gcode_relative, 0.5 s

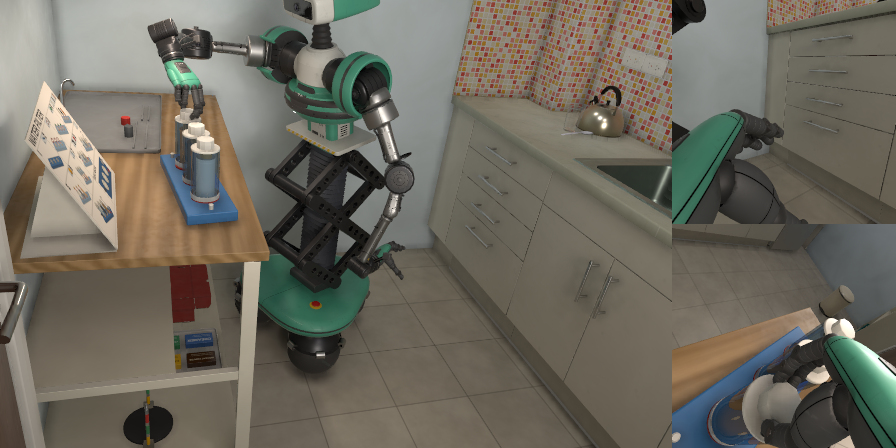R 540 15 1036, 1 -2 -100, -9 100 -2, 36, tips 15 20 125, 24 70 125, 6 72 125, -9 40 57, -21 40 52. L -112 350 509, -77 32 -55, 60 63 -48, 96, tips 15 12 123, 21 -106 124, 4 -106 125, -13 -107 122, -28 -104 102. Base. Camera 1288 1376 1532, -63 -62 -47, -74 66 12

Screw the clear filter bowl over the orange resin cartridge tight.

T1 G91 G1 X2.8 Y3.7 Z0.9 A0.9 B-0.3 C-49.7 S21.0
T1 M100 (thumb) 0.6 6.1 -2.0
T1 M100 (index) -0.5 -2.5 -0.2
T1 M100 (middle) 0.3 -3.5 -1.6
T1 M100 (ring) -1.1 2.0 -0.9
